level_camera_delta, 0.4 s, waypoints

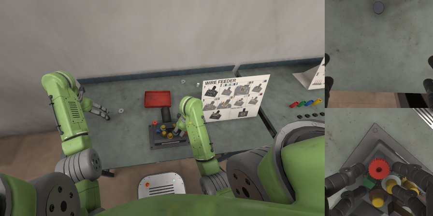R 117 691 280, 0 100 0, -67 0 -74, 35, tips 18 -26 146, 18 26 146, -18 26 147, -18 -26 147. L -368 595 318, 0 100 0, 99 0 14, 126, tips 18 74 147, 18 -74 147, -18 -74 147, -18 74 147. Base. Head -8 58. Camera 816, 0 85 53, 100 0 0

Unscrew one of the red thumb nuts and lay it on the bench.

R508501506500568500499t500499500i500500499m500499500r500501500 L500500500500500500500 B500500499 E499499
